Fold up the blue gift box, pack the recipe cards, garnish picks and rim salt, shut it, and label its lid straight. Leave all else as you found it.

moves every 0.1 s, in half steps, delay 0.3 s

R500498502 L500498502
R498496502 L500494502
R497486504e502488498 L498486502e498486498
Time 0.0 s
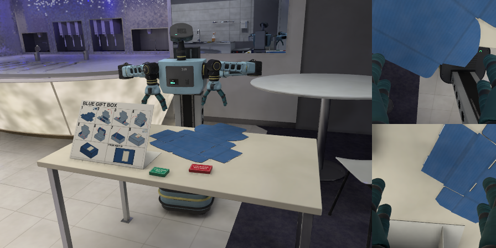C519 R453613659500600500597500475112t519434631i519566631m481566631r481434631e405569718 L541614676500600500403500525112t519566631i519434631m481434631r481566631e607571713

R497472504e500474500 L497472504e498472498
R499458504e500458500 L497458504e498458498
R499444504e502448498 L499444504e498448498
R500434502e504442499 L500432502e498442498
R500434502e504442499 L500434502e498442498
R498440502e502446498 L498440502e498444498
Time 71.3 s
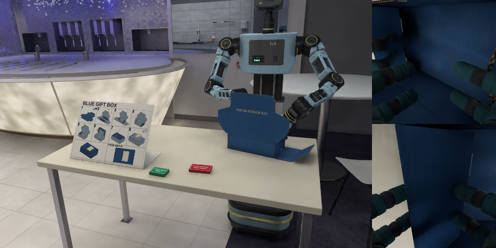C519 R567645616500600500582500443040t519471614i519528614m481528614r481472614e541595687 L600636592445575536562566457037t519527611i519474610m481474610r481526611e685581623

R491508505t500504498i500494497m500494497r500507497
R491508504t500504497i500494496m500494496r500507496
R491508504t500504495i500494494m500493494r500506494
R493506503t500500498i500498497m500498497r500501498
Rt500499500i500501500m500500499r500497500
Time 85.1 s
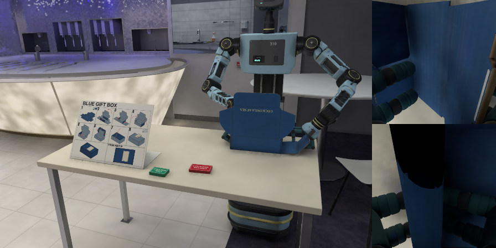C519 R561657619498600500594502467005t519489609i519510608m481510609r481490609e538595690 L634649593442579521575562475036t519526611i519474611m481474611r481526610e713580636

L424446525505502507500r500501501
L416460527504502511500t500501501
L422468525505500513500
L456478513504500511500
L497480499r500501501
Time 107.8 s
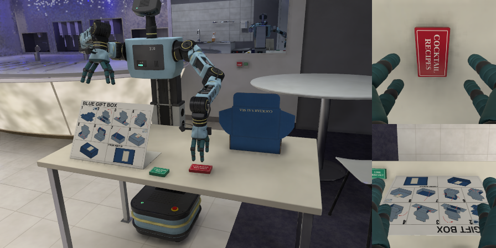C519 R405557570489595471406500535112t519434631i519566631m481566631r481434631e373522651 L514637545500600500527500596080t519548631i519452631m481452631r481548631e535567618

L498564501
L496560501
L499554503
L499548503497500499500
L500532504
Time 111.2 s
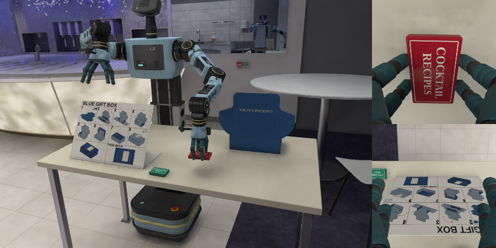C519 R405557570489595471406500535112t519434631i519566631m481566631r481434631e373522651 L513631548500600499526501596052t519534631i519466631m481465631r481534631e540566620

L506360588
L511372603
L518384620
L525396634
L534410641
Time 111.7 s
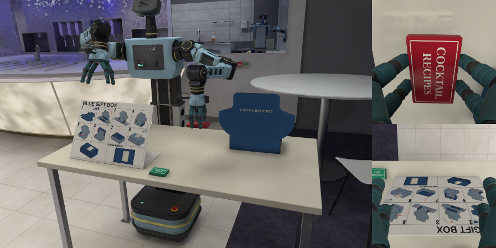C519 R405557570489595471406500535112t519434631i519566631m481566631r481434631e373522651 L513603561500600498526502596052t519534631i519466631m481465631r481534631e552557626

L541424643504504500500e564354619
L555442640504522500500
L568460635504542500500
L586482630504562500500
L599498625505572502500
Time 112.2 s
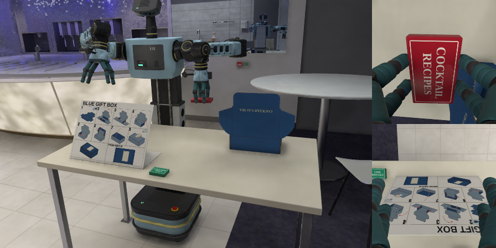C519 R405557570489595471406500535112t519434631i519566631m481566631r481434631e373522651 L520583588501600498528502596052t519534631i519466631m481465631r481534631e569534644

L606510620505578502500
L610518614503580501500
L608532594502580499500
L605548569502576499500
L604570531502572499500
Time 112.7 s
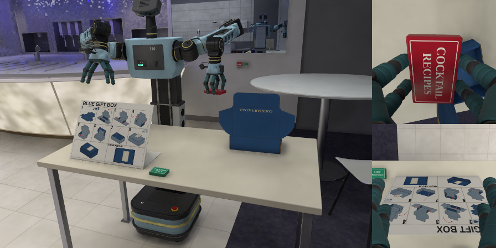C519 R405557570489595471406500535112t519434631i519566631m481566631r481434631e373522651 L539582614500600499569501573052t519534631i519466631m481465631r481534631e569511680

R498500501 L603588501502568499500
L603602478501566497500
L601610466500564496500
L601612462500564496500e534550427
L600612460499564496500e531556424
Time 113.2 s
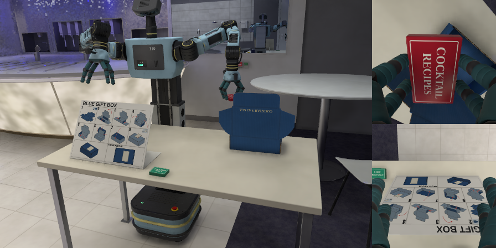C519 R405557571489595471406500535112t519434631i519566631m481566631r481434631e374522651 L561595623498600500596502527052t519534631i519466631m481465631r481534631e566513696

L600612458499564496500e526560417
L594606460499560496500e519556416
L568576472499542496500e511540438
Le504522466
L514510497496508495500
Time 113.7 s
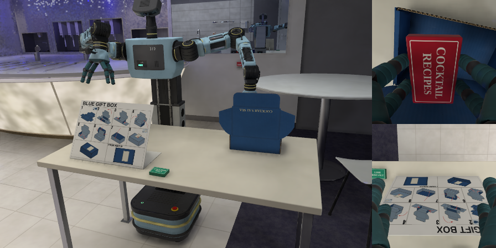C519 R405557570489595471406500535112t519434631i519566631m481566631r481434631e373522651 L582619615498600501598502481052t519534631i519466631m481465631r481534631e573523681

L501500504
L500498504
hold
L501518497
L502552493
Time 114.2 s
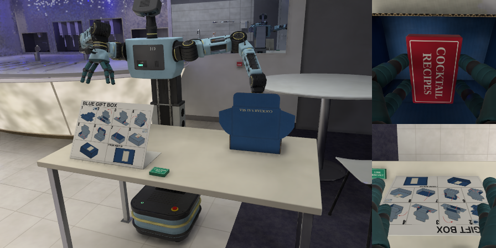C519 R405557570489595471406500535112t519434631i519566631m481566631r481434631e373522651 L588626612500600500595500467052t519534631i519466631m481465631r481534631e574528674

L501580491
L503598490
L503592490
L502576495
L501558497
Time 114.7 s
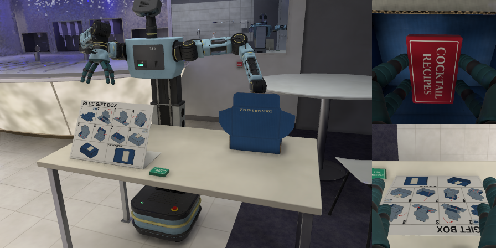C519 R405557570489595471406500535112t519434631i519566631m481566631r481434631e373522651 L589636610500600500595500468052t519534631i519466631m481465631r481534631e574531669

L498546501
L499532503
L499518503
hold
hold
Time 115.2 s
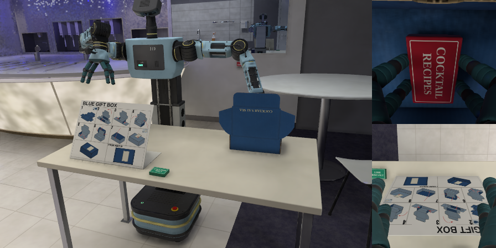C519 R405557570489595471406500535112t519434631i519566631m481566631r481434631e373522651 L589651609500600500595500468052t519534631i519466631m481465631r481534631e573537658

hold
hold
L499498503
hold
hold
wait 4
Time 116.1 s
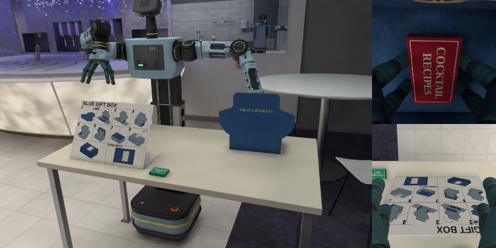C519 R405557570489595471406500535112t519434631i519566631m481566631r481434631e373522651 L589652609500600500595500468052t519534631i519466631m481465631r481534631e573538656

hold
Lt500490499i500518497m500516497r500485497
Lt500497500i500505500m500505500r500496500
Lt500501500i500499500m500499500r500501500
Lt500503500i500496500m500496500r500503500
Lt500505500i500495500m500495500r500505500
Lt500518499i500482499m500481499r500519499
Lt500520500i500479500m500480500r500520500
Lt500514500i500484500m500484500r500515500
Li500493500m500494500
hold
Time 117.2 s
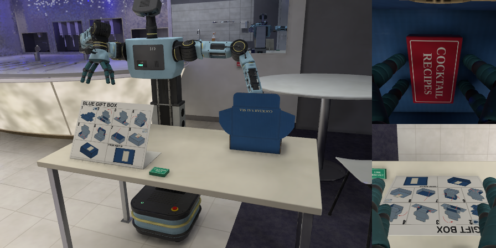C519 R405557570489595471406500535112t519434631i519566631m481566631r481434631e373522651 L589652609500600500595500468075t519546631i519455631m481454632r481545631e573538656

L499494503
L499478503
L500456504
L502422510
L503392520
L501370530
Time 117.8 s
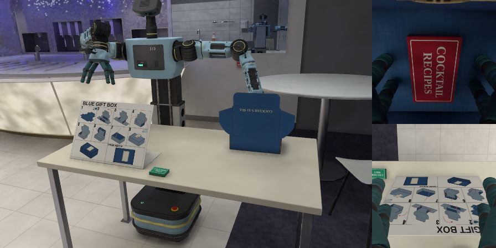C519 R405557570489595471406500535112t519434631i519566631m481566631r481434631e373522651 L589650609500600500595500467095t519556631i519444631m481444632r481555631e573537658

L493360539
L475356542499502503500
L456354542e481446601
L443352541499500503500
L438350541497500503500
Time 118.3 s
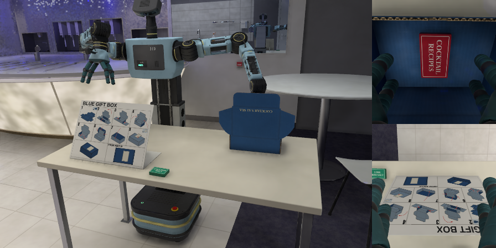C519 R405557570489595471406500535112t519434631i519566631m481566631r481434631e373522651 L589630613501600499595499468095t519556631i519444631m481444632r481555631e574528673

L437352541
L434356540
L426368530500502504500e468480561
L417384517498502505500e484512542
L404410496e510548515
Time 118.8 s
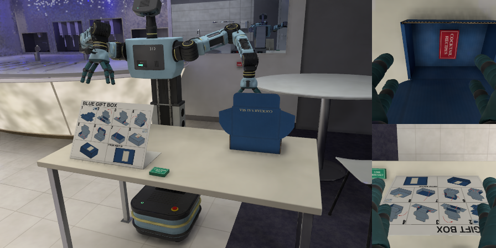C519 R405557570489595471406500535112t519434631i519566631m481566631r481434631e373522651 L579598621500600496594499467095t519556631i519444631m481444632r481555631e568516694

L392434475497500503500e531564480
L379460452497500503500e542552437
L366480435497500503500
L358492424497502503500e538504374
L354500421497502503500e529498356
